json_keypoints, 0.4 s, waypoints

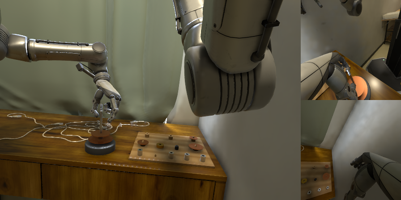R 562 14 370, 0 0 -100, 100 0 0, 104, tips 9 -10 133, 25 112 135, 7 113 135, -11 113 131. L 390 326 121, -32 -5 -95, -25 97 3, 28, tips 15 -24 122, 16 -88 129, 7 -47 80, -11 -43 71. Camera 26 -244 323, 72 67 -18, 68 -73 7
{"right": {"points": [562.3, 13.9, 489.8, 500.2, 13.6, 369.9, 623.9, 13.6, 369.6], "thumb": [8.8, -9.9, 133.1], "index": [24.9, 112.2, 134.9], "middle": [6.5, 112.7, 135.3], "ring": [-11.4, 113.1, 131.4]}, "left": {"points": [428.4, 332.7, 234.7, 384.3, 349.5, 121.8, 396.4, 303.3, 120.3], "thumb": [15.3, -23.7, 122.2], "index": [15.6, -88.4, 128.9], "middle": [6.5, -47.1, 79.8], "ring": [-10.9, -43.4, 71.2]}}

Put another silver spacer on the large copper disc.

{"right": {"points": [562.4, 13.6, 489.7, 500.4, 13.5, 369.8, 624.1, 13.5, 369.6]}, "left": {"points": [441.6, 319.6, 313.1, 397.6, 336.0, 200.5, 406.6, 292.7, 199.3], "thumb": [15.9, -27.3, 122.2], "index": [16.6, -88.9, 129.4], "middle": [6.6, -47.2, 79.9], "ring": [-11.0, -43.5, 71.0]}}
